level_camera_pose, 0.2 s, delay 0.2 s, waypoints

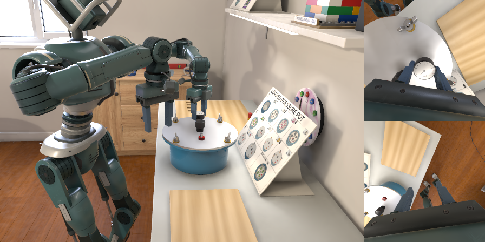R -62 341 777, 0 100 0, -79 0 -62, 58. L 76 464 1163, 0 100 0, 69 0 73, 49. Base. Camera 635, 1 39 92, 100 -1 0
R484585444500600500421500438058 L519616541500600500569500573049 B500500500

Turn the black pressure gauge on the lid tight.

L518616541500600500592501540041
